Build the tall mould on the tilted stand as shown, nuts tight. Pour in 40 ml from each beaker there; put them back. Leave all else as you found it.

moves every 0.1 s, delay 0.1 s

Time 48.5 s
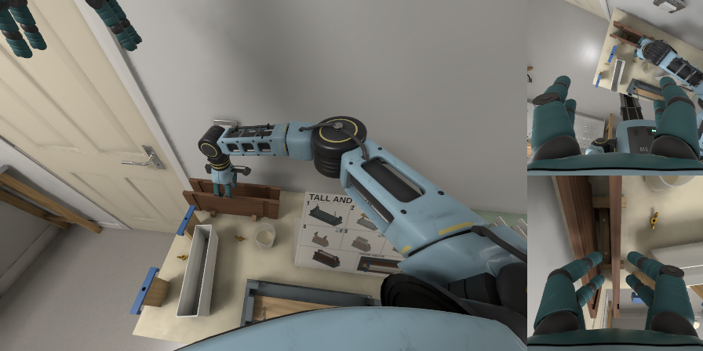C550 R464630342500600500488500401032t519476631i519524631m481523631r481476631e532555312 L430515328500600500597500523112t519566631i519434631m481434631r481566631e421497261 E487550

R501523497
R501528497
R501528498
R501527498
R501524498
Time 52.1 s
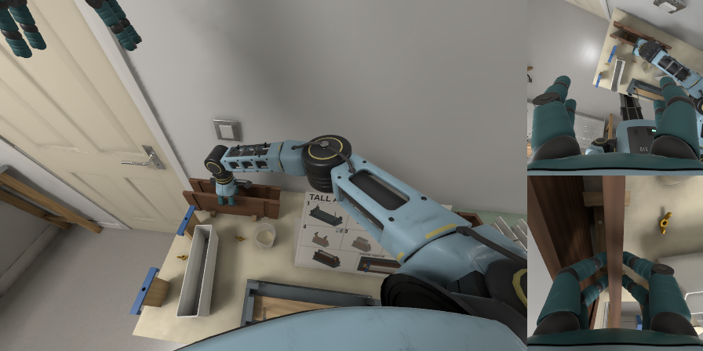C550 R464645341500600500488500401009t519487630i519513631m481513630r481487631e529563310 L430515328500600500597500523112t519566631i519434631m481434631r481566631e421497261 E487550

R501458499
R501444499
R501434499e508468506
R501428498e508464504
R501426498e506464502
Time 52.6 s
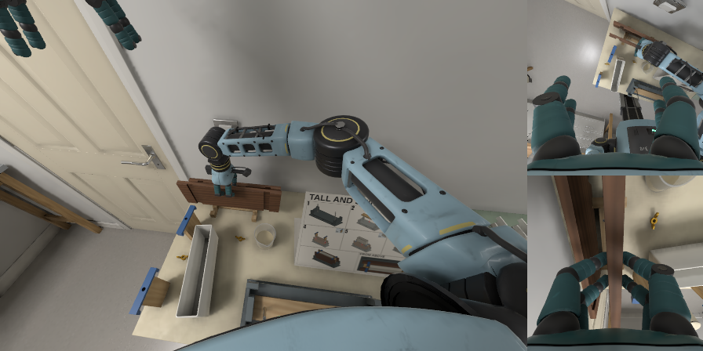C551 R464624341500600501488501401009t519487630i519513631m481513630r481487631e534551313 L430515328500600500597500523112t519566631i519434631m481434631r481566631e421497261 E487550

R501425498e505465500
R501425498e502467498
R501425499e500468496
R501425498e497468494
R501426498e494470493
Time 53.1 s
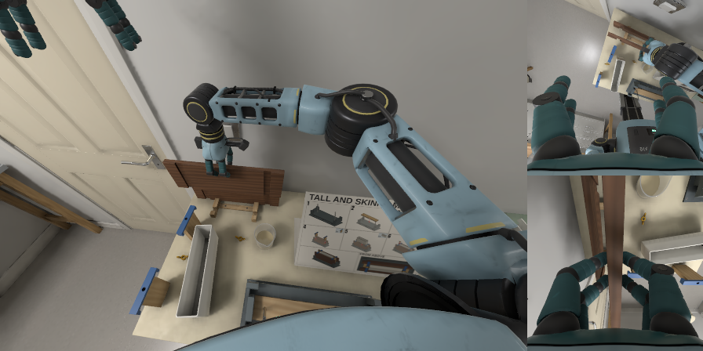C551 R464599341500600501488501401009t519487630i519513631m481513630r481487631e536541313 L430515328500600500597500523112t519566631i519434631m481434631r481566631e421497261 E487550

R501429498e493471491
R500437498e492475490
R500449498e491480491
R501466498e493488494
Re495493496
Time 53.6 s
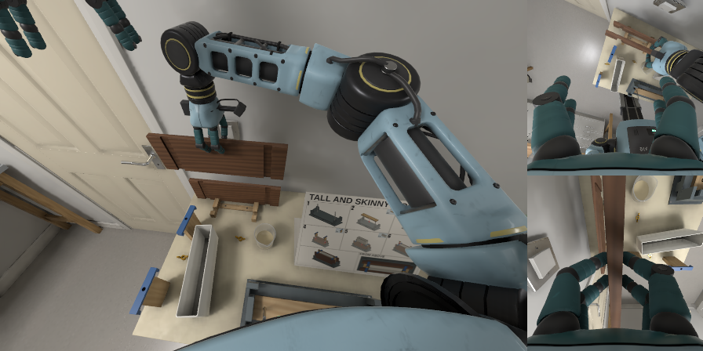C550 R464574341500600500488500401009t519487630i519513631m481513630r481487631e534529310 L430515328500600500597500523112t519566631i519434631m481434631r481566631e421497261 E487550

hold
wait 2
Rt500520490
hold
R501498498
B497499496
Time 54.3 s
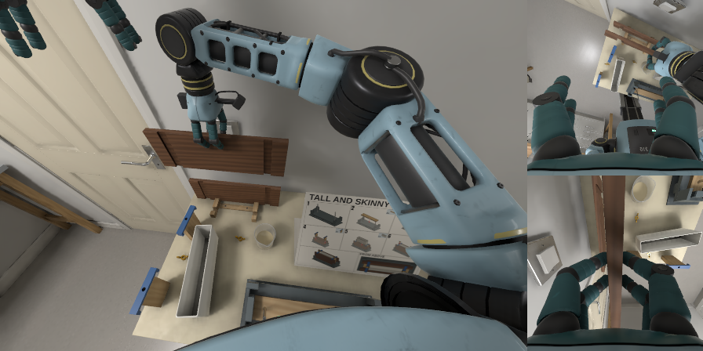C551 R464573341500600500488500401009t519487630i519513631m481513630r481487631e533528309 L430515328500600500597500523112t519566631i519434631m481434631r481566631e421497261 E487550

B487496484
B473493466
B459490450
B449488438
B444487433
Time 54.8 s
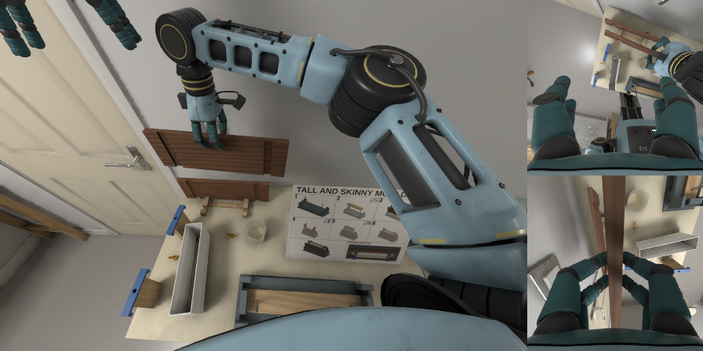C551 R465573340501600500488500401009t519487630i519513631m481513630r481487631e537527306 L430516327501600499597499523112t519566631i519434631m481434631r481566631e423496257 E487550

B444487432
B449488437
B458490448
B470493463
B485496481
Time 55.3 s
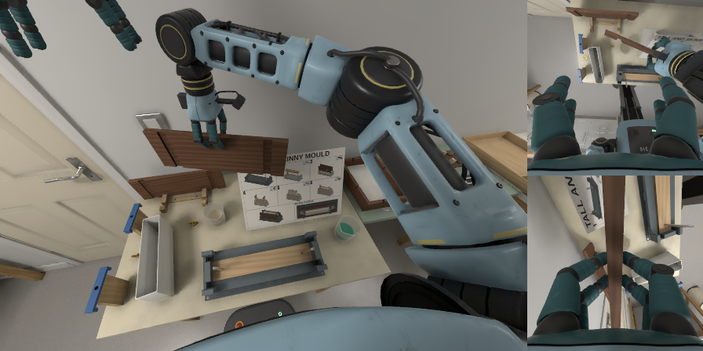C550 R463572342500600500488500401009t519487630i519513631m481513630r481487631e531528311 L429515328500600500597500523112t519566631i519434631m481434631r481566631e419497263 E487550

hold
hold
hold
hold
hold
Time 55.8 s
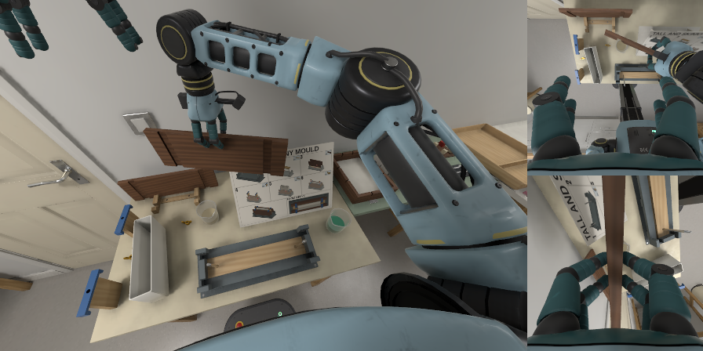C551 R464573341500600500488500401009t519487630i519513631m481513630r481487631e534528308 L430516329500600500597500523112t519566631i519434631m481434631r481566631e421497261 E487550

Rt500520491i500466478m500468480
hold
hold
hold
hold
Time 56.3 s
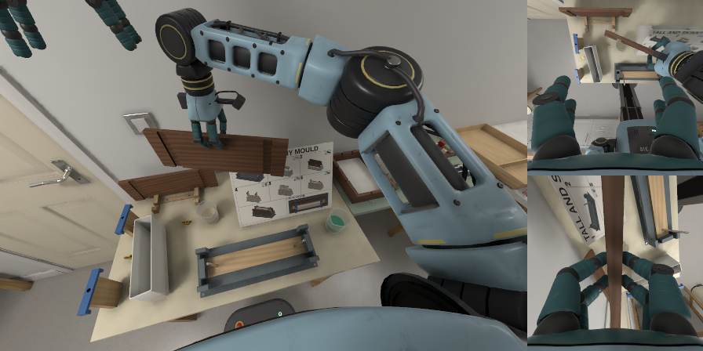C550 R464572341500600500488500401009t519487630i519512631m481513630r481487631e533528310 L430515328500600500597500523112t519566631i519434631m481434631r481566631e420497261 E487550

hold
hold
hold
L498509492500495500500
L493520487500489500500
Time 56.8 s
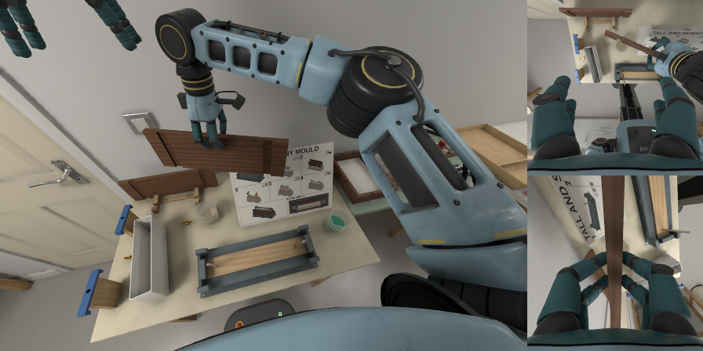C550 R464573341500600500488500401009t519487630i519512631m481513630r481487631e533528309 L430515328500600500597500523112t519566631i519434631m481434631r481566631e420497261 E487550

L486536478500480500500
L480548470500473500500e445505465
L477558462500468500500e437516464
L475563459500465500500e435527466
L475565458500464500500e438535467
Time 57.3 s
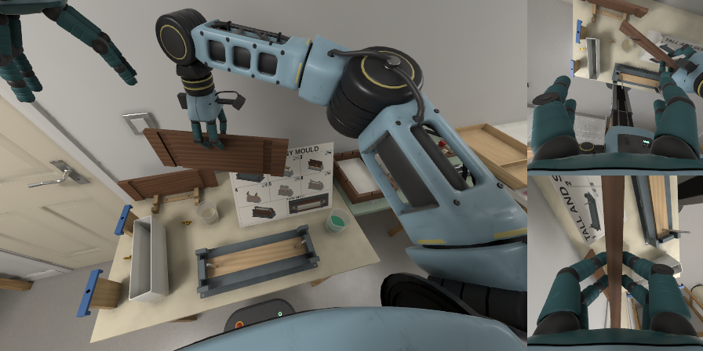C551 R464573341500600500488500401009t519487630i519512631m481513630r481487631e533528309 L424529321500600500588500547112t519566631i519434631m481434631r481566631e405497249 E487550

L476566459500463500500e443542469
L477567460500463500500e448547470
L477567460500463500500e454550469
L476567459500463500500e460552468
L476566458500462500500e465556466
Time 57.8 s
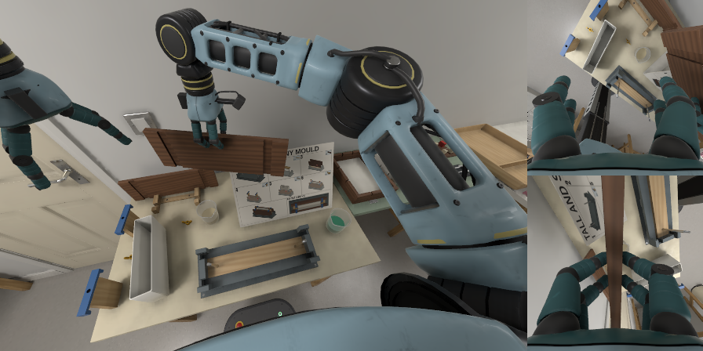C550 R464573341500600500488500401009t519487630i519512631m481513630r481487631e534528309 L414555306500600500555500583112t519566631i519434631m481434631r481566631e382513236 E487550

L476566458499462500500e471558464
L476566459499462500500e477562463
L476565461499464500500e483562460
L477561463499465500500
L481552468500470500500
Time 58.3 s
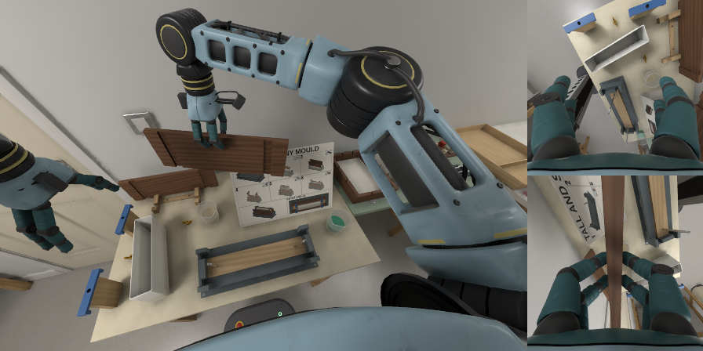C550 R464573341500600500488500401009t519487630i519512631m481513630r481487631e534528309 L403581291500600500508500600112t519566631i519434631m481434631r481566631e371536222 E487550

L486541473500476501500
L492526482500485501500
hold
hold
hold
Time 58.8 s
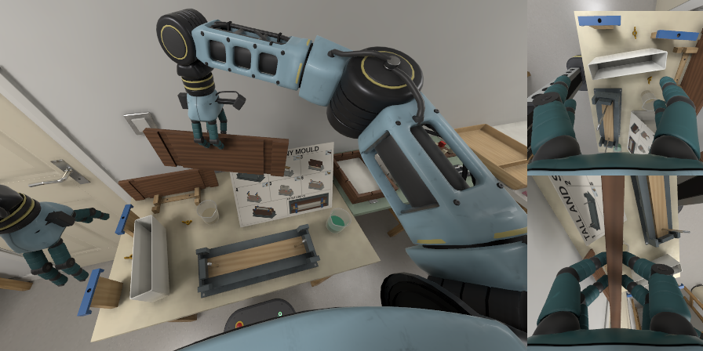C550 R464573341500600500488500401009t519487630i519512631m481513630r481487631e534528310 L397597282500600501478500597112t519566631i519434631m481434631r481566631e370550210 E487550

hold
hold
hold
hold
L502498498
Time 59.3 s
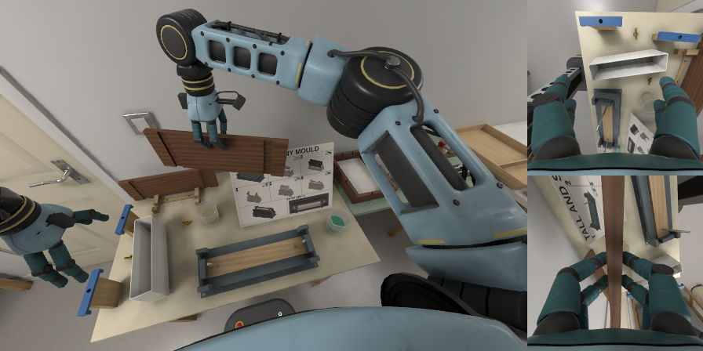C550 R464573341500600500488500401009t519487630i519512631m481513630r481487631e534528310 L397597281500600500477500597112t519566631i519434631m481434631r481566631e370550210 E487550

hold
L502498498
hold
L502499498
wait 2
R507505490501498500500
R512514480502496500500
R520526467503493500500
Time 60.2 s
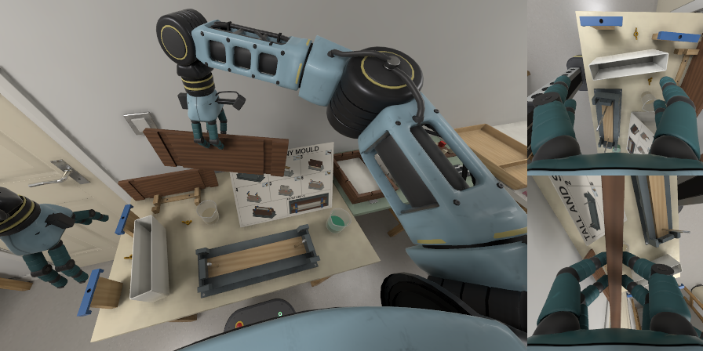C550 R464573341500600500488501401009t519487630i519512631m481513630r481487631e534528310 L397597281500600500477500597112t519566631i519434631m481434631r481566631e370550210 E487550

R526535457504491500500
R530542449505490501500e542508508
R532545444505489501500e540509506
R533546442505489500500e536509504
R533547442505488500500e528508502
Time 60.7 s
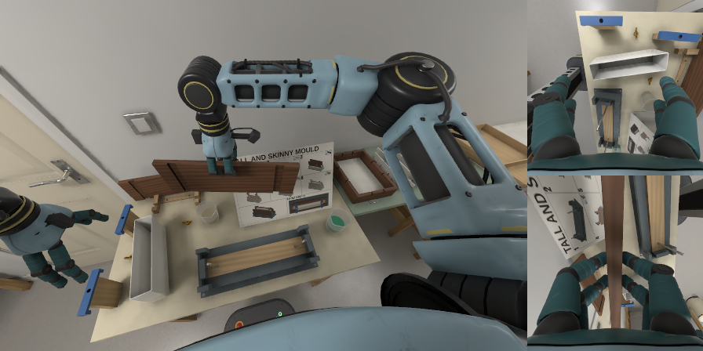C550 R472587326499600507499507400009t519487630i519512631m481513630r481487631e549530313 L397597281500600500477500597112t519566631i519434631m481434631r481566631e370550210 E487550

R533548442505488500500
R533547442505488500500
R533546443504489500500
R531544447504489500500
R524540460503492500500
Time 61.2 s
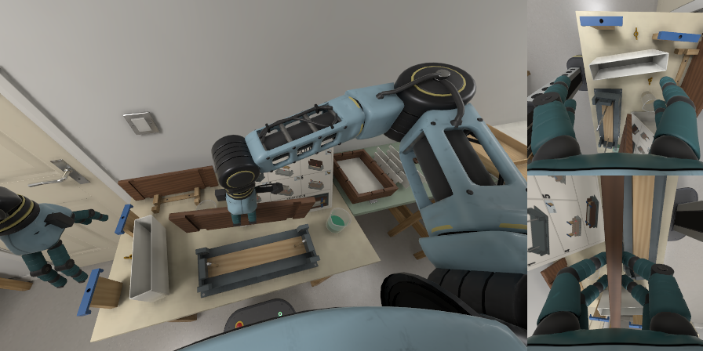C550 R484606305497599515514515402009t519487630i519512631m481513630r481487631e558534314 L397597281500600500477500597112t519566631i519434631m481434631r481566631e370550210 E487550

R516533474502494500500
R508522487
hold
hold
hold
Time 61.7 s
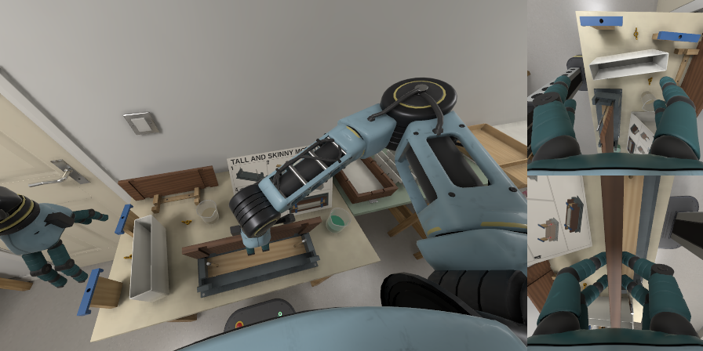C550 R490618295496598518522518404009t519487631i519512631m481513630r481487631e558539315 L397597281500600500477500597112t519566631i519434631m481434631r481566631e370550210 E487550

hold
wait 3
R502499500
hold
hold
hold
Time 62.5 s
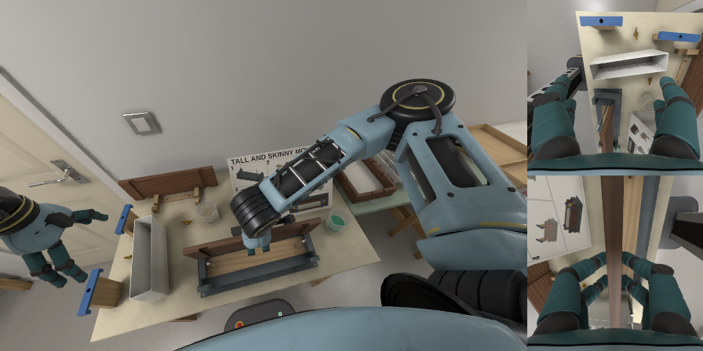C550 R491619295496598518522518404009t519487631i519512631m481513630r481487631e558540315 L397597281500600500477500597112t519566631i519434631m481434631r481566631e370550210 E487550

hold
R501499498501500502500
R500500498502500503500
R500502498e500499500
R501503499501500502500e500499500
R501505500
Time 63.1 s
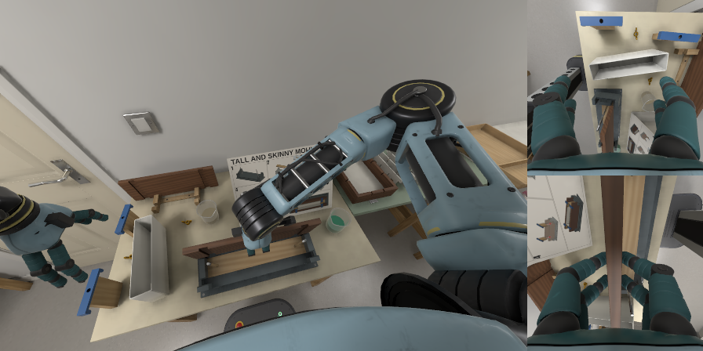C550 R490620295494598519521520404009t519487631i519512631m481513630r481487631e558540315 L397597281500600500477500597112t519566631i519434631m481434631r481566631e370550210 E487550

R501506501
R501507501
R501508501
R501509501
R501509501
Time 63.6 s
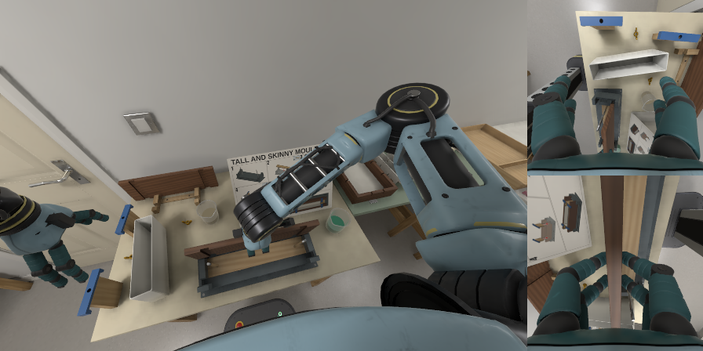C550 R490623295494598519521520404009t519487631i519512631m481513630r481487631e558541315 L397597281500600500477500597112t519566631i519434631m481434631r481566631e370550210 E487550

R501509501
R501509500
R502507500
R502505500
R504502500
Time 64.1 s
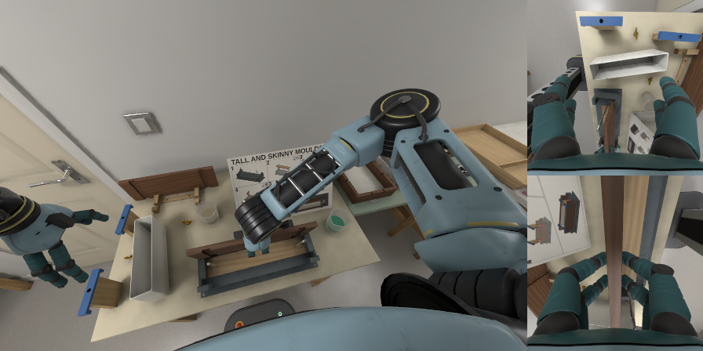C550 R490627296493598519521520404009t519487631i519512631m481513630r481487631e557544316 L397597281500600500477500597112t519566631i519434631m481434631r481566631e370550210 E487550

R505500500
R505499500
R504499500
R502500499501500500500
R501502499502500499500
